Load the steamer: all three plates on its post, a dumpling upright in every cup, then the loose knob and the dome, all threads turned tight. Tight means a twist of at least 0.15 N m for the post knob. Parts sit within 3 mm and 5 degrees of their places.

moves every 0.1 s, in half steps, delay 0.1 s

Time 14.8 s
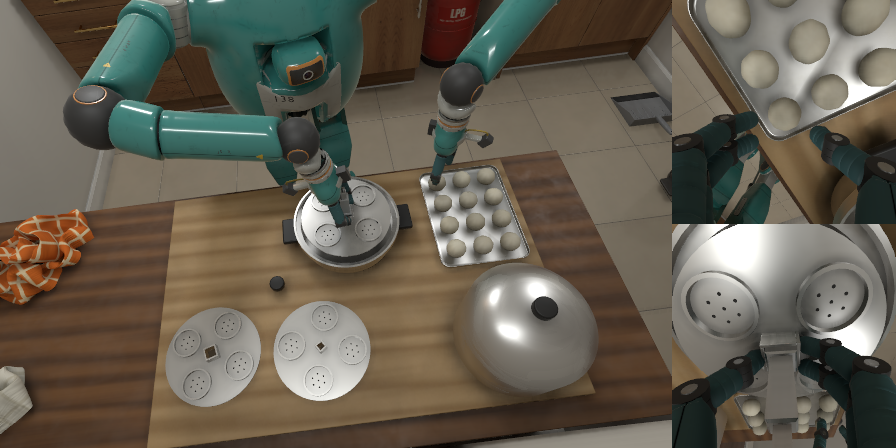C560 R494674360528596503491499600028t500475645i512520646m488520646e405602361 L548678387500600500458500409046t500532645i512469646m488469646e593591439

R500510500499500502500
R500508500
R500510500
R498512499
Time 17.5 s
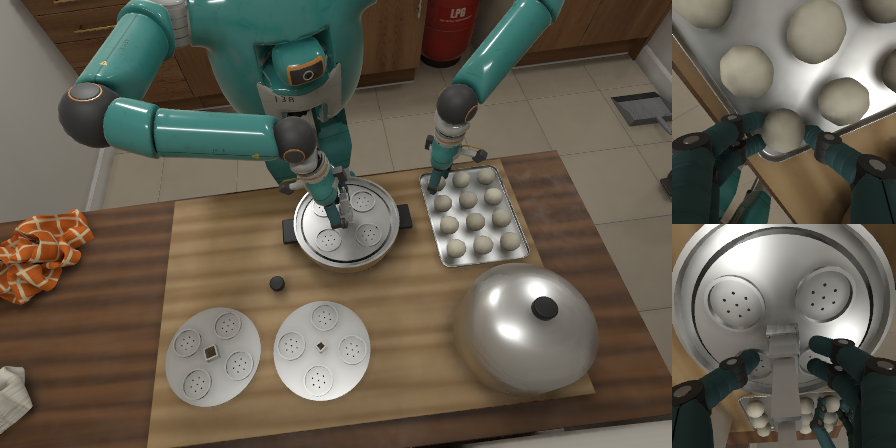C560 R492671359527596502494499600042t500470645i512529646m488528646e403600361 L548689387499600500457500410032t500526646i512475647m488477647e593597436

R409480462504534508500i500499500e428474516
R410486460504536508500t500503500i500499500m500498500e429480519
R412492455505536508500t500501500m500499500e435488519 Lm500502500
R417494448505536508500t500502500i500498500m500498500e446492519
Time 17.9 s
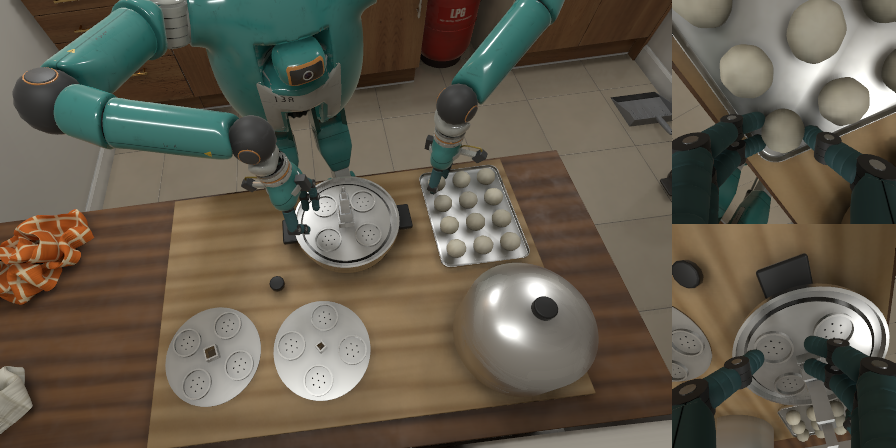C560 R473666352522597499519497598035t500474645i512526646m488525646e388596365 L548689387499600500457499410032t500525645i512475646m488477646e593597436

R420498439505536508500t500499500i500500501m500501500e458492516
R425498432504536508500m500501500
R428500431504536508500
R429500427504536508500
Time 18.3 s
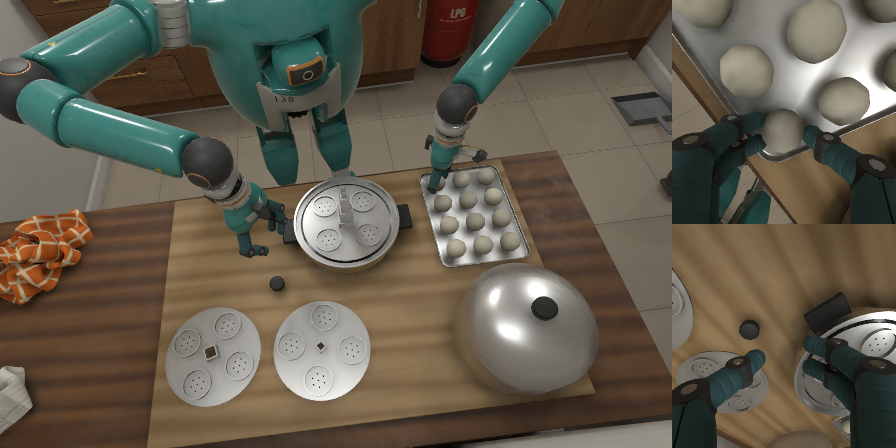C560 R456666339516599498545494589034t500474645i512525647m488525646e379594369 L548689387499600500457500410031t500525645i512476646m488477647e593597436

R430502425503536510500
R436506425503536510500
R444512422504536508500
R452518416504536508500e532512484
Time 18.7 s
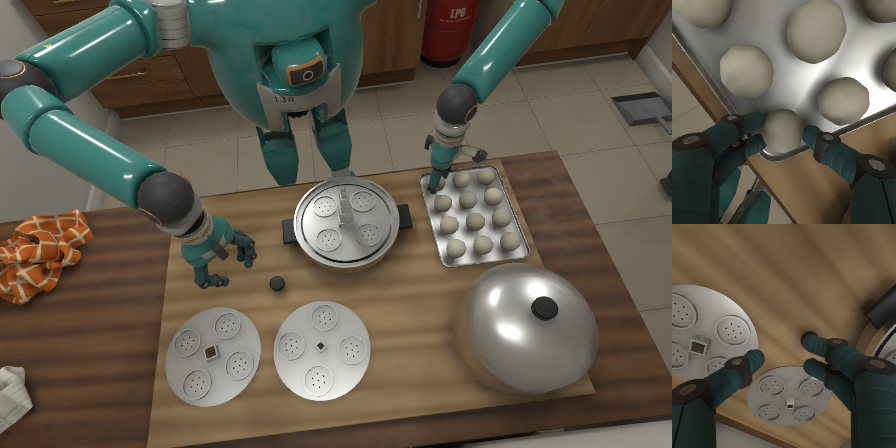C560 R440666323510599497567495574035t500474645i512526647m488525646e376596369 L548689387499600500457499410031t500525645i512476646m488477647e593597436

R460524413504536508500
R469528412504534508500
R474536416504532508500
R478538426502528507500
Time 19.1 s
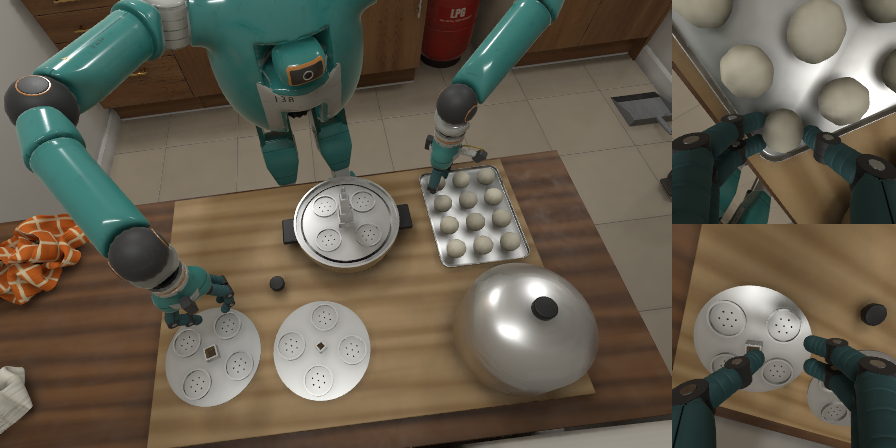C560 R430672302504600500586497550035t500474645i512526647m488525646e389603363 L548689387499600500457500410031t500524645i512476646m488477647e593597436

R486534452500520504500
R494526475499510504500
R497514490
hold
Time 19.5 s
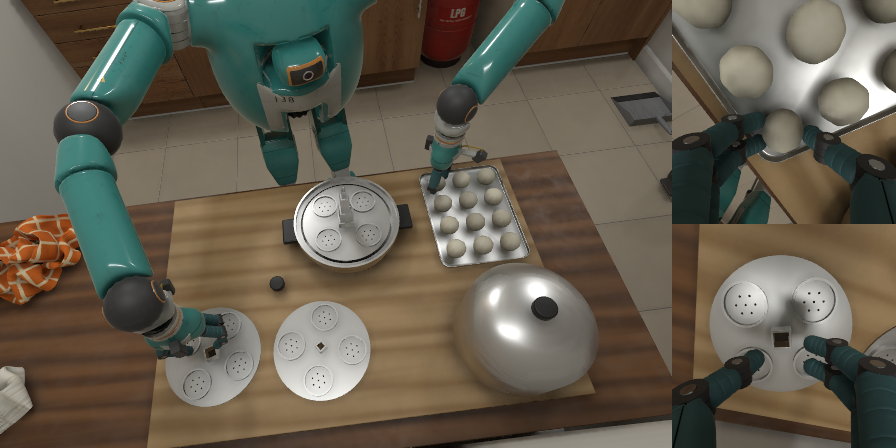C560 R427678293500600501592499539035t500474645i512526647m488525646e398610361 L548689387499600500457500410031t500524645i512476646m488477647e593597436

hold
hold
L500488500
L497472501500498500500
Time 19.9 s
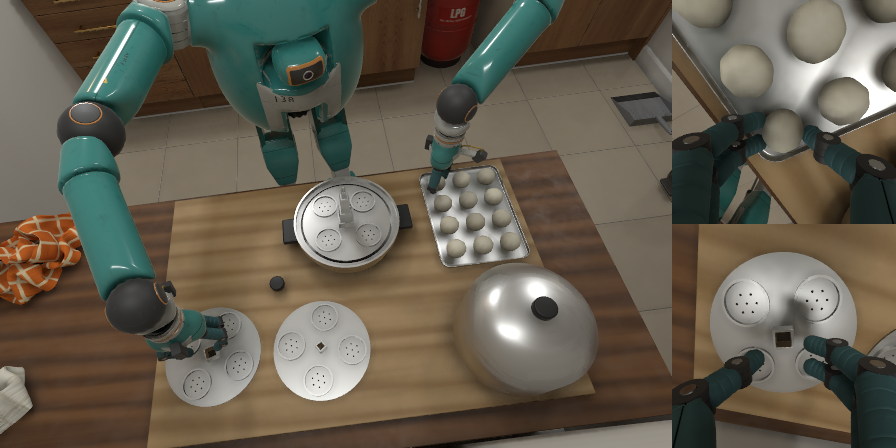C560 R427679293500600500592500539035t500474645i512526647m488525646e398609361 L548689387499600500457500410031t500524645i512476646m488477647e593596436

L487454501
L471442502500494500500
L442446506500488500500e480468480
L415456511500484500500
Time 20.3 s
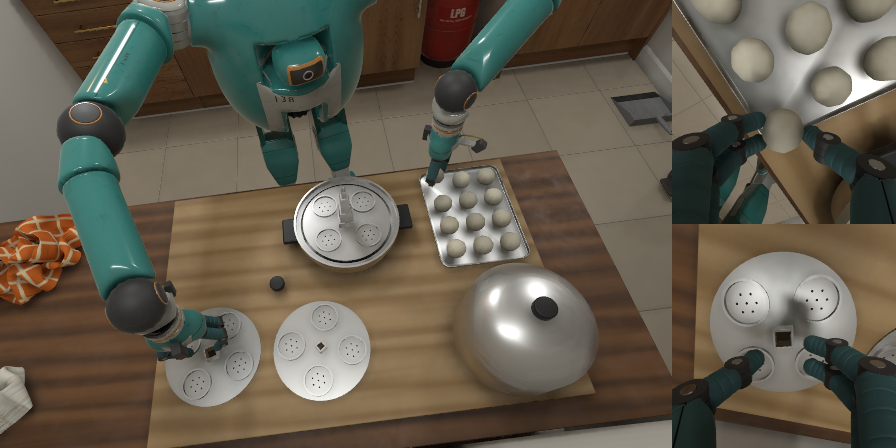C560 R427678293500600500592500539035t500474645i512526647m488525646e398609361 L545680387499600500459499409031t500524645i512476646m488477647e593593437

R501500498 L400466512501482498500
L397472513502482501500
L397474513502482501500
L399474514500480500500e439474439
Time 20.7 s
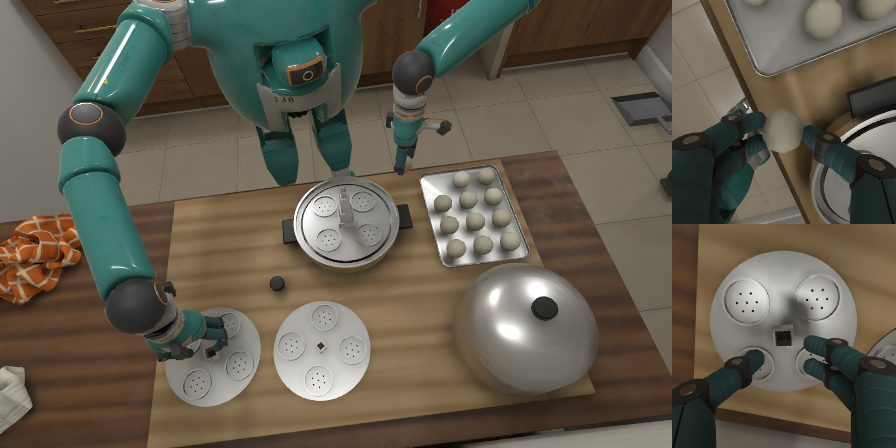C560 R427678293500600500592500539035t500474645i512526647m488525646e398610361 L525672390500600500471500404031t500524645i512476646m488477647e585588426

L395474512500480500500e429472438
L395476506499480502500e426480441
L398482494500480500500e420488440
L401484480500480500500e409486445
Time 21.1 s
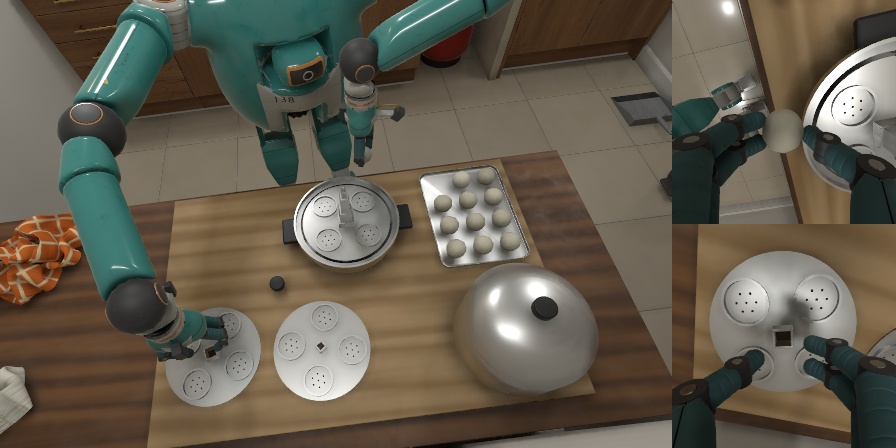C560 R427679293500600500592500539035t500474645i512526647m488525646e398610361 L502667393500600500486500401031t500524645i512476646m488477647e570583413

L412494457502480501500
L427500432499478502500
L458506412499478502500
L486508399499480502500
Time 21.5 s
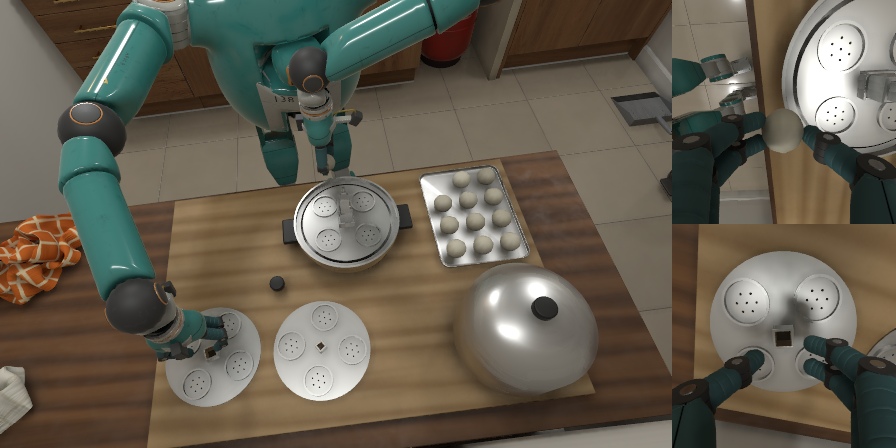C560 R427679293500600500592500539035t500474645i512526647m488525646e398610361 L483665385500600500502500400031t500524645i512476646m488477647e551582402

L507510396500480500500
L515510397498480499500
L517510402498482499500
L516510412497484501500t500497499m500503499
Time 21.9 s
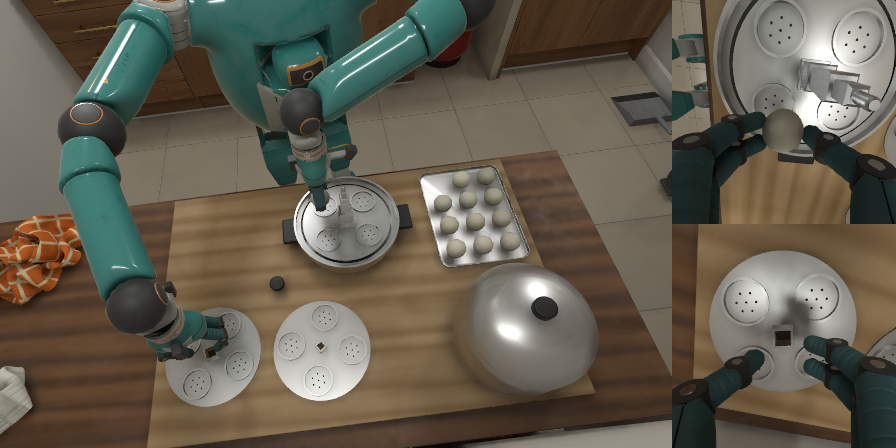C560 R427678293500600500592500539035t500474645i512526647m488525646e398609361 L482667360500600501519501402031t500524645i512476646m488477647e543591397

L513508437497488501500
L508504460498494499500
L502500482
hold
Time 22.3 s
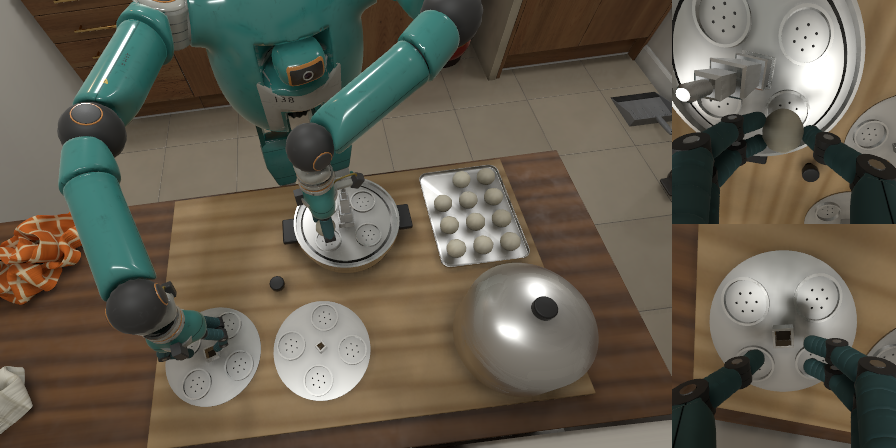C560 R427678293500600500592500539035t500474645i512526647m488525646e398609361 L484668348500600501525501403030t500524645i512476646m488477646e540594395

hold
hold
L502510501
L504522501
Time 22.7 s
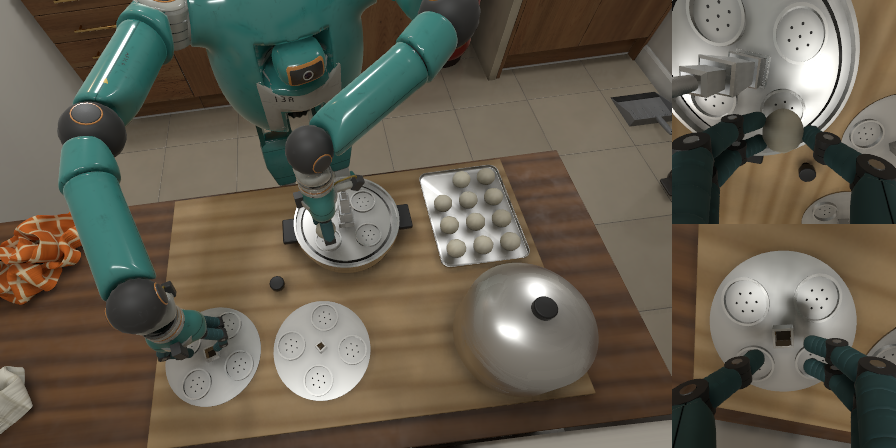C560 R427678293500600500592500539035t500474645i512526647m488525646e398609361 L484668347500600500525500403030t500524645i512476646m488478646e539594395

L503534503499498502500
L501538503m500502500
L502530501t500499500i500501500m500501500
L500520500t500501500i500499500m500499500
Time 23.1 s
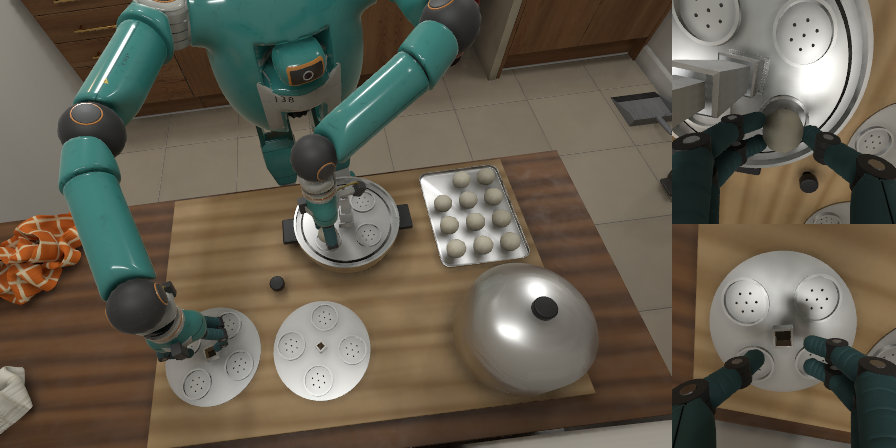C560 R427679293500600500592500539035t500474645i512526647m488525646e398610361 L485675348499600500526500404030t500524645i512476646m488478646e540597395

L498508499t500502500i500498500m500498500
Lt500503500i500497500m500497500
Li500497500
Lt500502500i500499500m500497500
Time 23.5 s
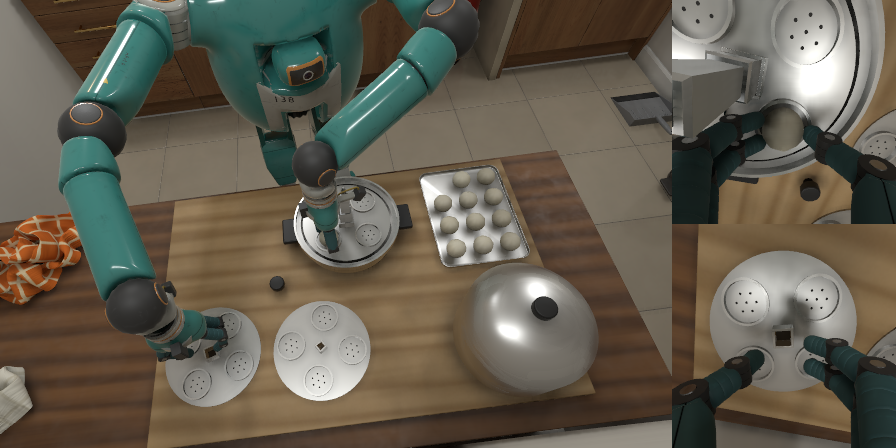C560 R427678293500600500592500539035t500474645i512526647m488525646e398609361 L485677348499600500526500404036t500527645i512473647m488475647e540599394

L500498500t500504500i500497500m500496500
L500486500t500505500i500496500m500495500
L500472500t500504500
L500452500
L502434501500498500500e501458509
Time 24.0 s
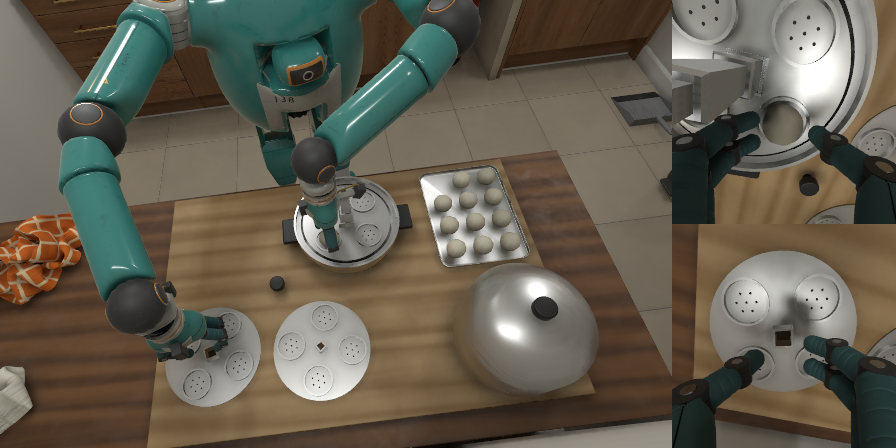C560 R427678293500600500592500539035t500474645i512526647m488525646e398610361 L485673348499600500526500404045t500532645i512470647m488470647e540596395

L503414503500496500500
L505402508500492500500
L517410523500490500500
L533428542501490498500
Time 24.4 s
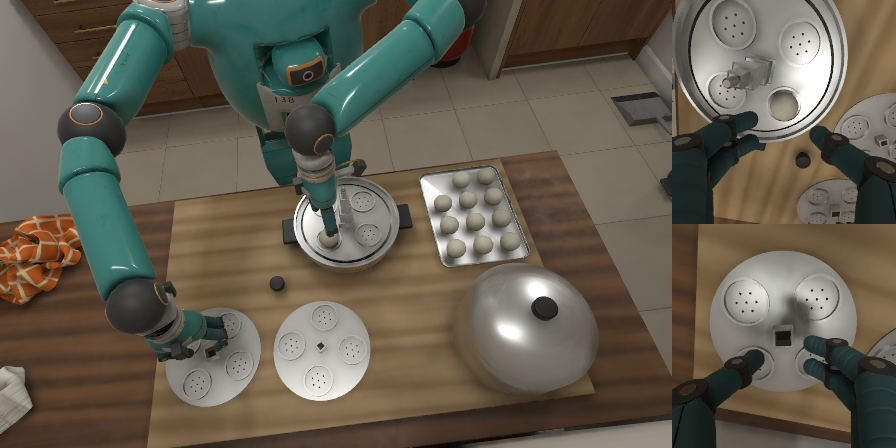C560 R427678293500600500592500539035t500474645i512526647m488525646e398609361 L485657349499600499529500404045t500532645i512469647m488469647e542587398

L552458562501490498500
L565482573500490500500
L578496572502490501500
L586498566502490501500
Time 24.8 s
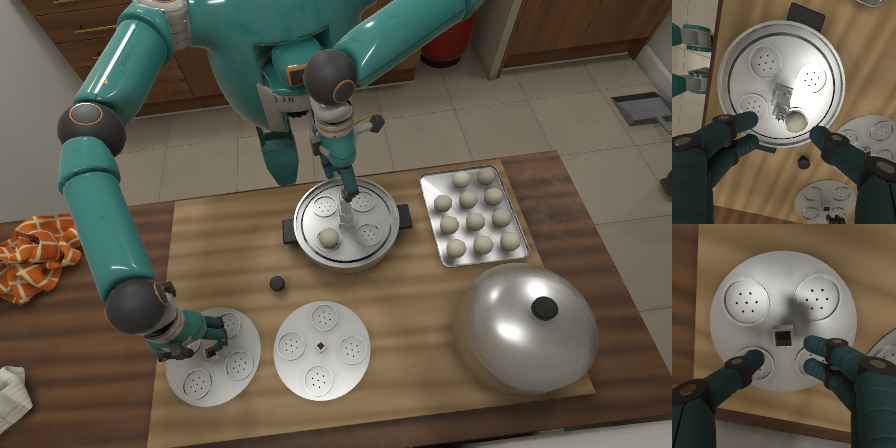C560 R427679293500600500592500539035t500474645i512526647m488525646e398610361 L498646363500600499537499407045t500532645i512469647m488469647e560577409

L591500555502490501500e580490566
L597504544502490501500
L598512534501490498500
L599528526501490498500
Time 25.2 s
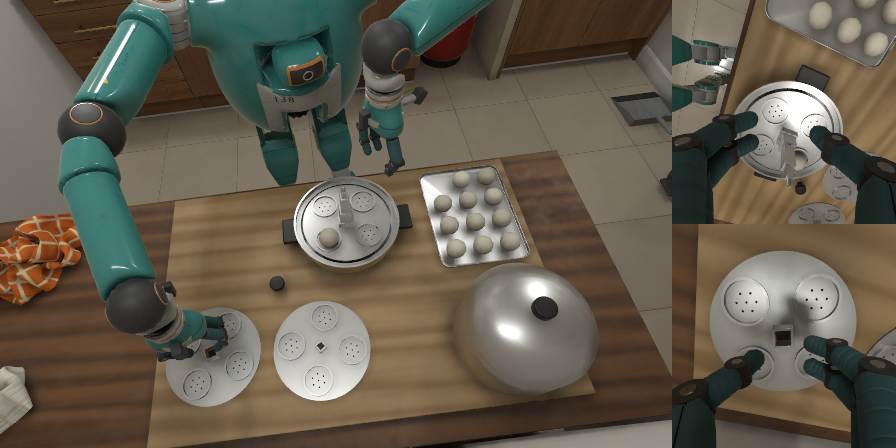C560 R427678293500600500592500539035t500474645i512526647m488525646e398609361 L516646373499600499544499410045t500532645i512469647m488469647e573576420

L591546514502488501500
R500500500 L582564503502488501500
L572576490501490498500
L565582486501490498500e517530506
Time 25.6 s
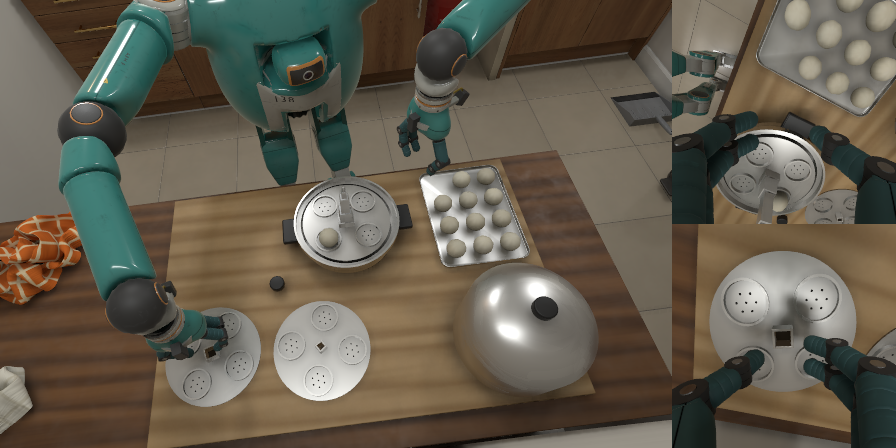C560 R427679293500600500592500539035t500474645i512526647m488525646e398610361 L538658375499600499552500415045t500532645i512469647m488469647e587585431

L554582486500492500500
L545574487498494499500
L531558492498496499500
L514534497
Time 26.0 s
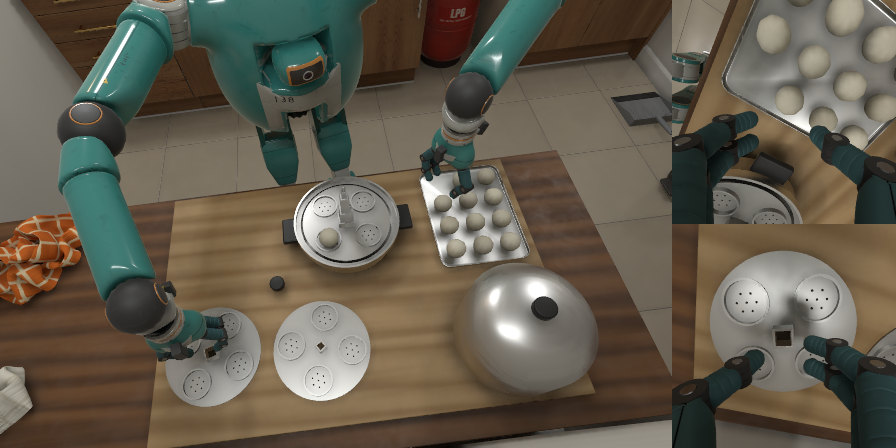C560 R427679293500600500592500539035t500474645i512526647m488525646e398609361 L549675372499600499557500418045t500532645i512469647m488469647e589591430

L504516500500498500500
hold
hold
hold
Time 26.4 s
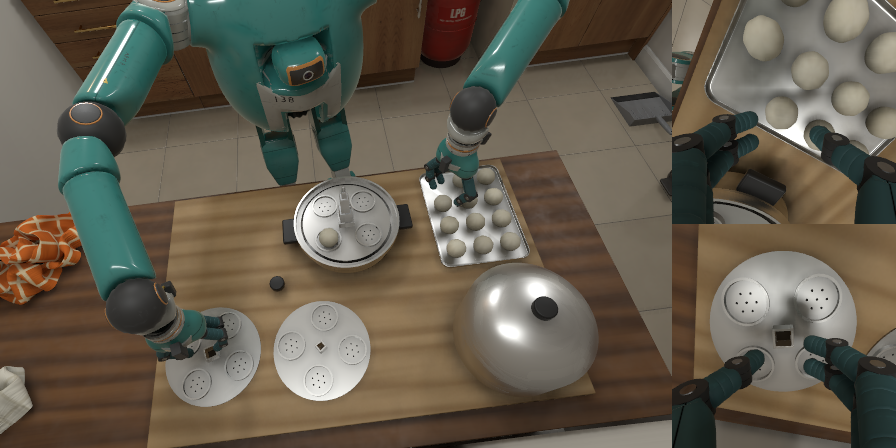C560 R427678293500600500592500539035t500474645i512526647m488525646e398609361 L550678372499600499558500418045t500532645i512469647m488469647e589592430

L497512501
L497526501
L499540502
L500546500t500496500i500504500m500504500
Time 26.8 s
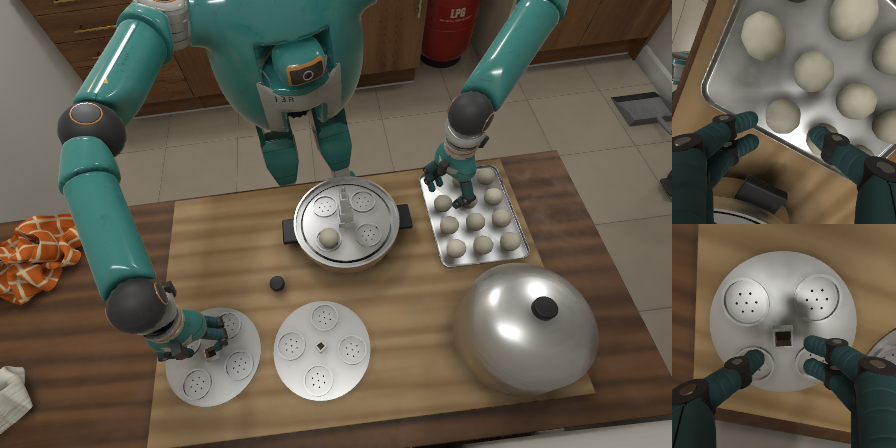C560 R427679293500600500592500539035t500474645i512526647m488525646e398609361 L549682372499600499557500418045t500532645i512469647m488469647e589594429

L499538502t500495500i500505500m500505500
L500524500t500495500i500505500m500505500
L500512500t500495500i500505500m500505500
Lt500495500i500505500m500505500
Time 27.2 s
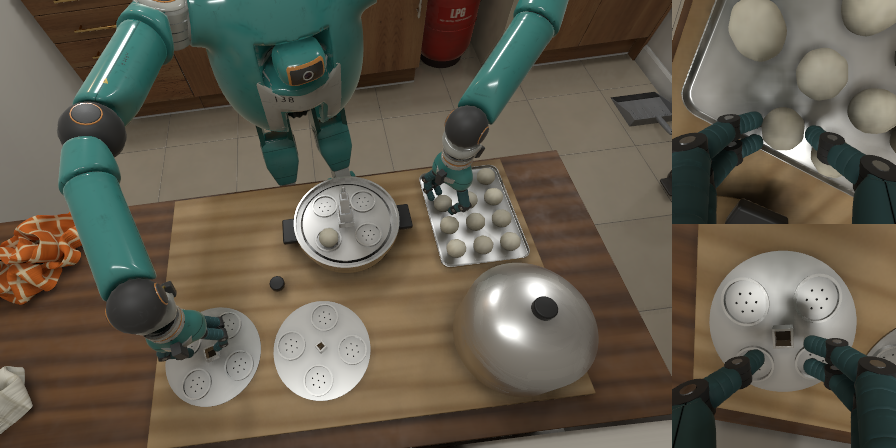C560 R427678293500600500592500539035t500474645i512526647m488525646e398609361 L549689372499600499558500418035t500527645i512474647m488474647e588598427

Lt500495500i500505500m500505500
Lt500501500i500499500m500505500
Lt500497499i500502499m500501499
Lt500496499i500503499m500502499
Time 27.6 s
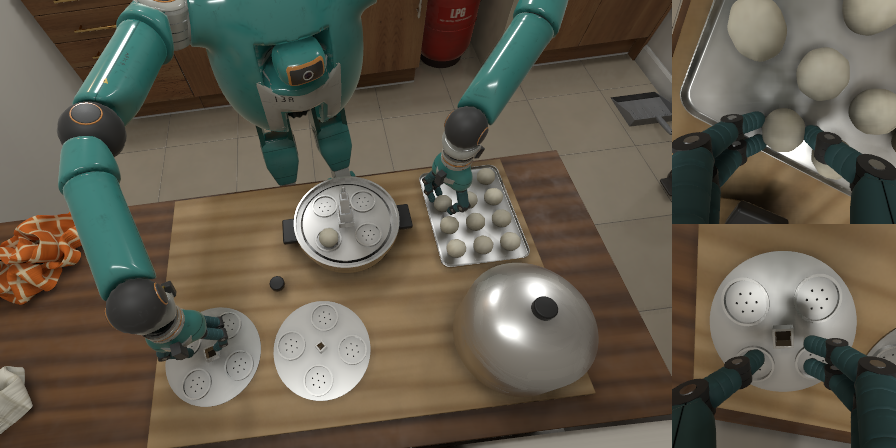C560 R427678293500600500592500539035t500474645i512526647m488525646e398609361 L549689372499600499558500418033t500526646i512475647m488477647e588598427

L500498500t500494498
L500488500t500495499
L498474499t500496499
L489456500
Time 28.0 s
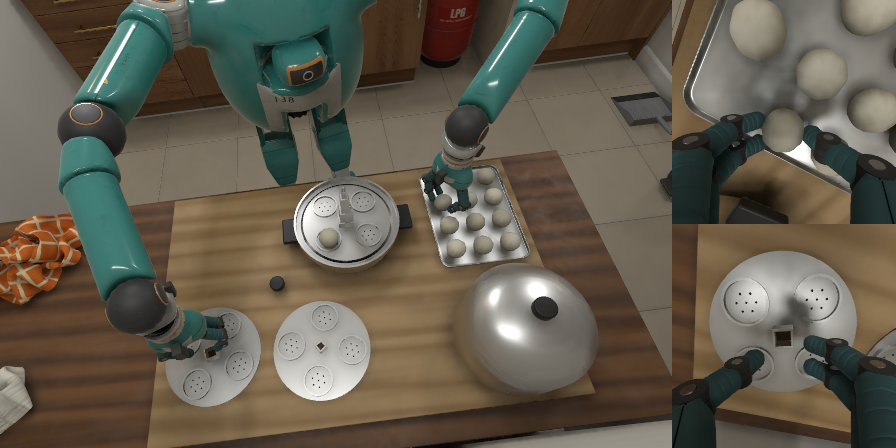C560 R427679293500600500592500539035t500474645i512526647m488525646e398609361 L549686372499600499558500418031t500524645i512475647m488477646e589596428

L475442499501500498500e491466501
L448440496e478464483
L423448495
L408462496500500500500
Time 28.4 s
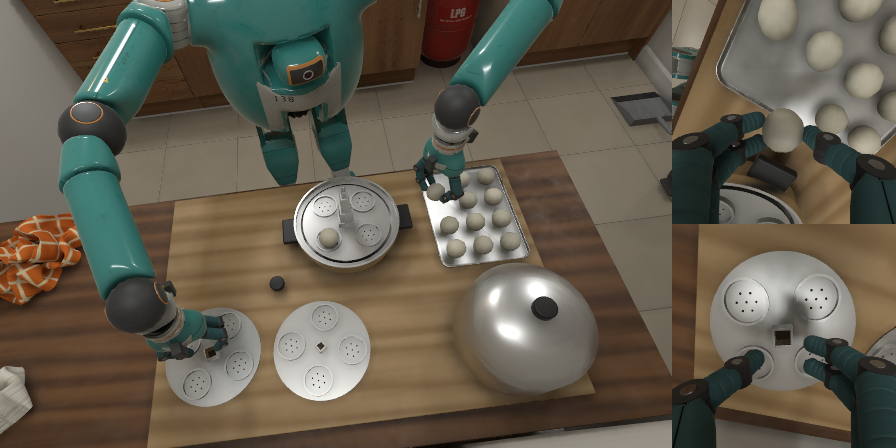C560 R427679293500600500592500539035t500474645i512526647m488525646e398610361 L539675372500600499558499418031t500524645i512475647m488477646e585590425

L402466494
L401476496
L402484494e444486449
L407490493e440488450
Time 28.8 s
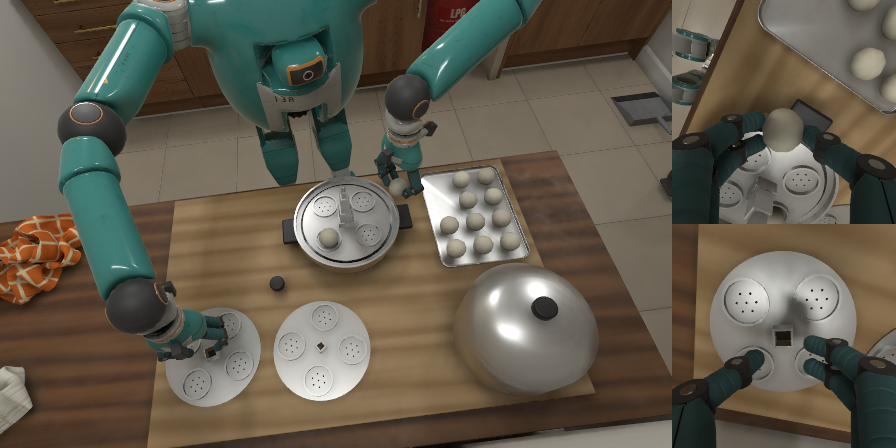C560 R427678293500600500592500539035t500474645i512526647m488525646e398609361 L517669371500600499558499418031t500524645i512475647m488477646e574587415

L417494495e445494458
L439498497e460498470
L465498498
L485504501
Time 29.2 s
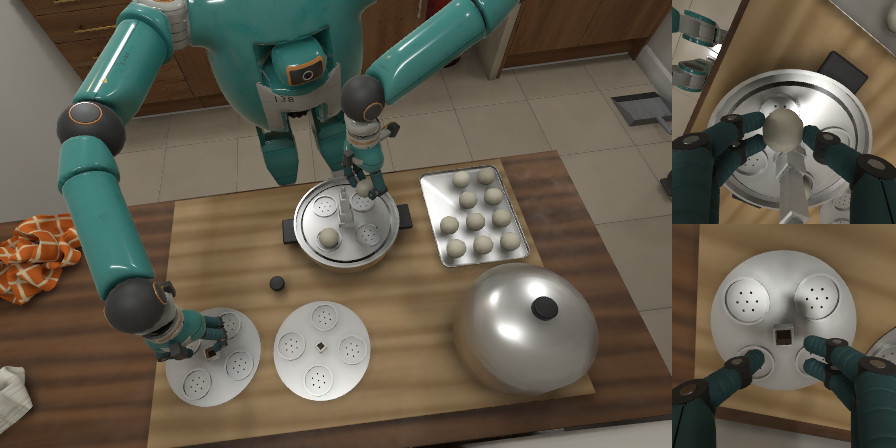C560 R427678293500600500592500539035t500474645i512526647m488525646e398609361 L504668371500600499558499418030t500524645i512475647m488477646e565585409

hold
hold
hold
L502510501
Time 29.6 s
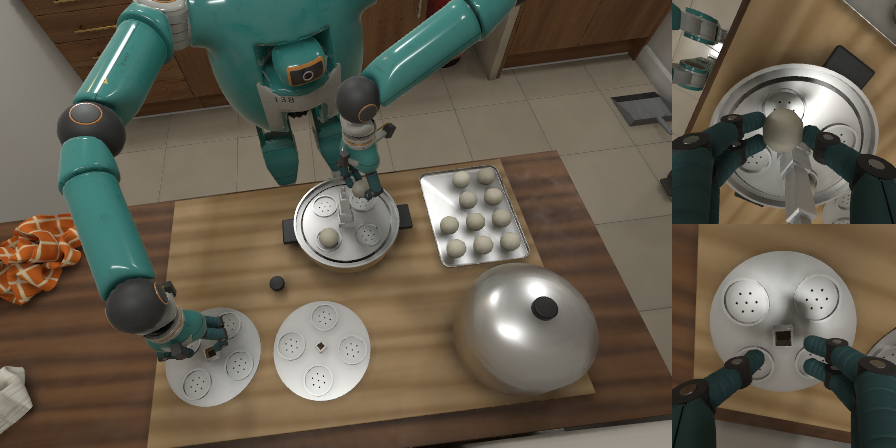C560 R427678293500600500592500539035t500474645i512526647m488525646e398609361 L503668371500600499558499418030t500524645i512476647m488477646e564586408

L502522501
L502536501
L504540501502500501500t500498500
L502532501t500499500i500501500m500501500
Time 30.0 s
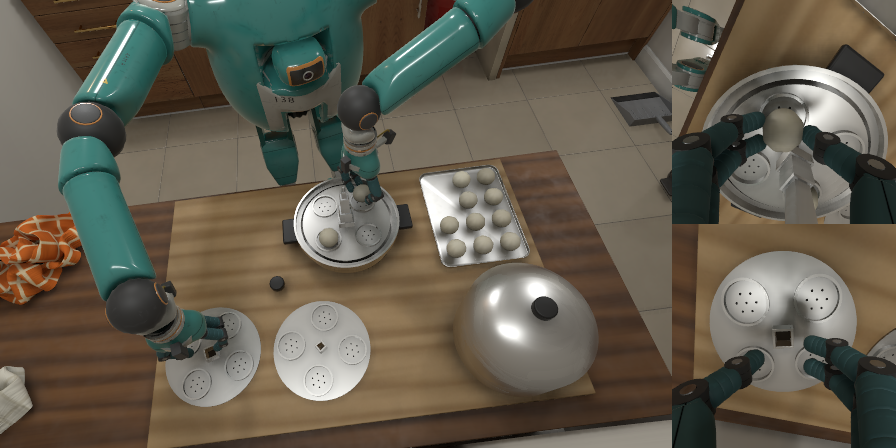C560 R427679293500600500592500539035t500474645i512526647m488525646e398610361 L504674371500600499558499418030t500524645i512476647m488477646e564588407

L500520500t500501500i500499500m500499500
Lt500502500i500497500m500497500
L500502500t500503500i500496500m500496500
Li500497500m500497500
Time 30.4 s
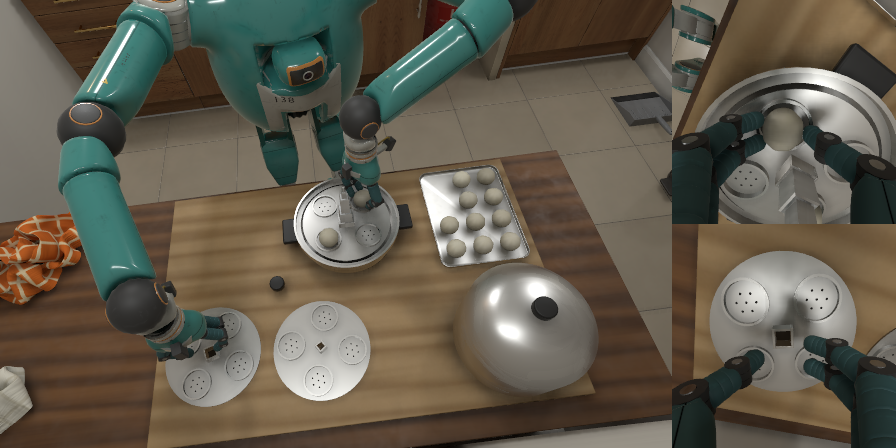C560 R427678293500600500592500539035t500474645i512526647m488525646e398609361 L504677371500600500558500418033t500526646i512474647m488476647e564591406

Lt500502500i500499500m500498500
Lt500504500i500498500m500496500
L500490500t500505500i500497500m500496500
L500476500
L504462500m500498500
L511454498500498500500
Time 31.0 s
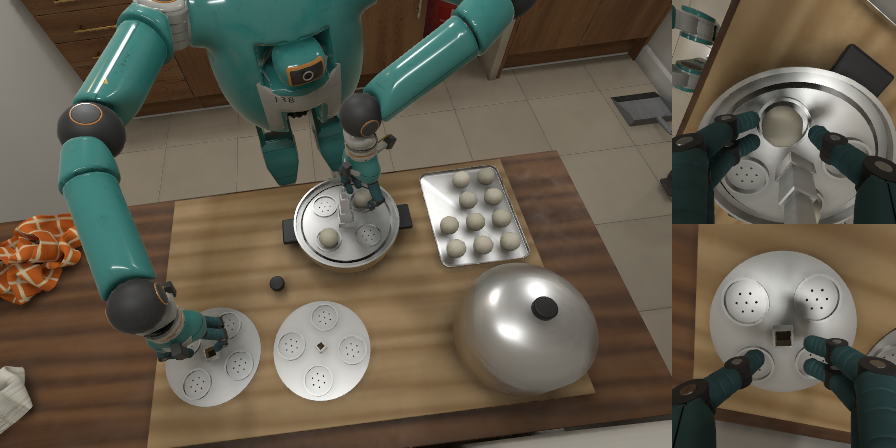C560 R427679293500600500592500539035t500474645i512526647m488525646e398610361 L504674371500600500558500418045t500532646i512470647m488470647e564589407

L538462490500496500500
L564474483500494500500
L583486477500492500500
L592494476500490500500
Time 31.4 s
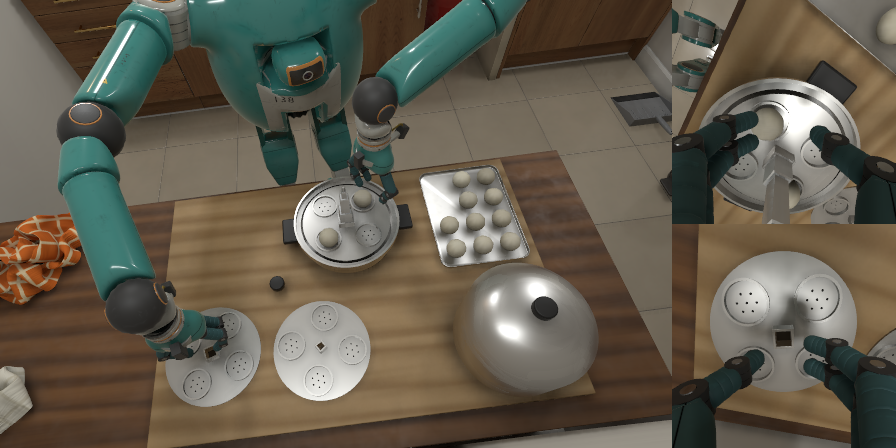C560 R427679293500600500592500539035t500474645i512526647m488525646e398610361 L511667369500600500560500420046t500532646i512469647m488469647e569587411

L596502476500490500500e538502535
L596508476498490499500
L594516475498490499500
L592528476501490498500
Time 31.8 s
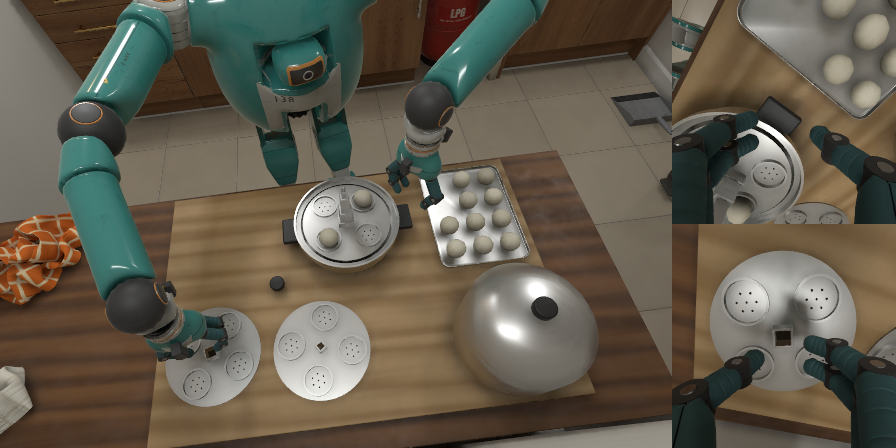C560 R427678293500600500592500539035t500474645i512526647m488525646e398609361 L534667362499600499566500425046t500532646i512469647m488469647e580589420

L578536480501492498500
L561542484498492499500
L538538490
L517526495
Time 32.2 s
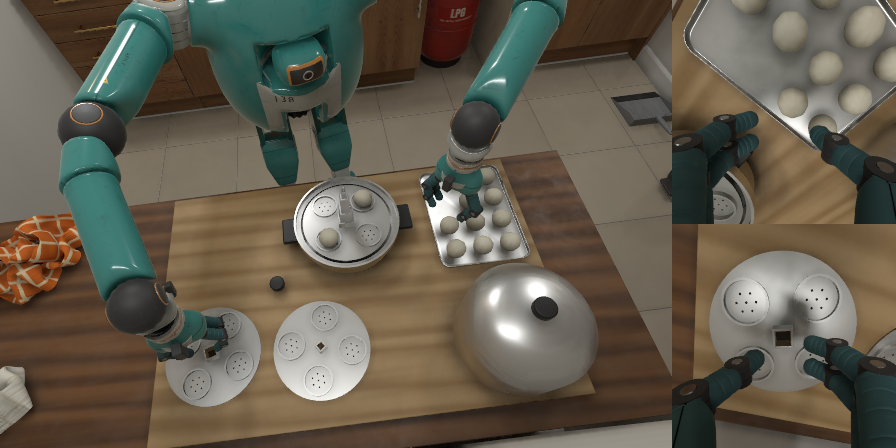C560 R427679293500600500592500539035t500474645i512526647m488525646e398609361 L549674358499600499570500429046t500532646i512469647m488469647e583593422

L505514498
hold
hold
hold
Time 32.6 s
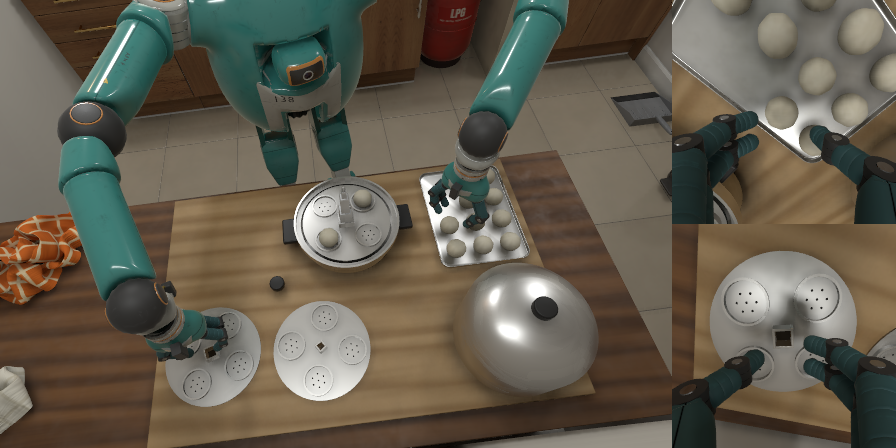C560 R427678293500600500592500539035t500474645i512526647m488525646e398609361 L551678357499600498571499429046t500532646i512469647m488469647e583595421

L497512501
L497526501503500499500
L497540501
L497546501t500495500i500504500m500504500
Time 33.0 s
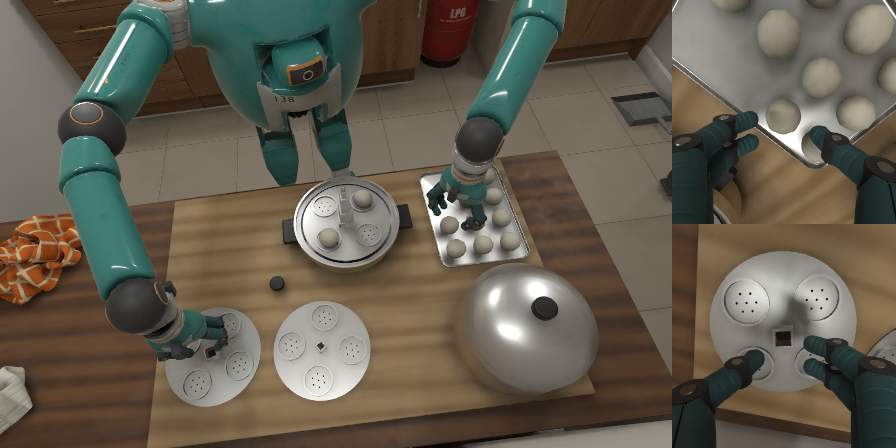C560 R427679293500600500592500539035t500474645i512526647m488525646e398609361 L551682358500600500571500429046t500532646i512469647m488469647e583597420

L499538502i500505500m500505500
L502524501t500494500i500505500m500505500
L500510500t500494500i500505500m500505500
Lt500494500i500505500m500505500
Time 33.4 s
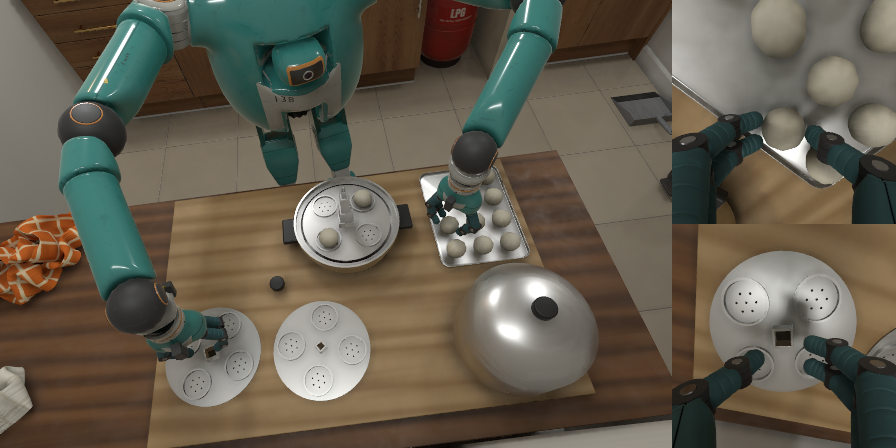C560 R427678293500600500592500539035t500474645i512526647m488525646e398609361 L551689358500600500571500429036t500527646i512474647m488474647e582600419

L500500500t500499500i500502500m500505500
Lt500498500m500501500
Lt500495498i500503499m500502499
hold
